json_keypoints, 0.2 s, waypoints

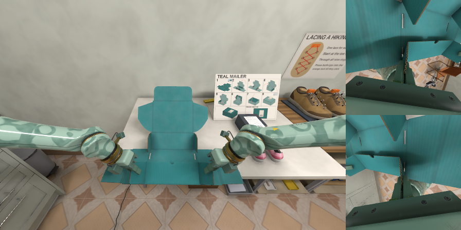R 401 -139 922, 3 45 -90, 23 -88 -43, 3. L 403 144 913, 2 -45 -89, -23 -87 44, 2. Base. Head 0 38. Camera 152 2 1394, 79 0 -62, 0 -100 0
{"right": {"points": [397.9, -192.0, 1029.6, 398.6, -128.7, 927.0, 403.8, -148.6, 917.3]}, "left": {"points": [399.7, 198.0, 1019.4, 400.0, 133.8, 917.5, 405.1, 153.3, 907.6]}, "base": [0.0, 0.0, 0.000], "head": [-0.002, 0.662]}

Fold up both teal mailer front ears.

{"right": {"points": [380.4, -224.6, 1015.9, 381.8, -145.0, 925.5, 392.0, -159.0, 915.6]}, "left": {"points": [383.4, 226.4, 1005.8, 384.6, 146.2, 916.1, 394.6, 160.2, 905.9]}, "head": [0.000, 0.664]}
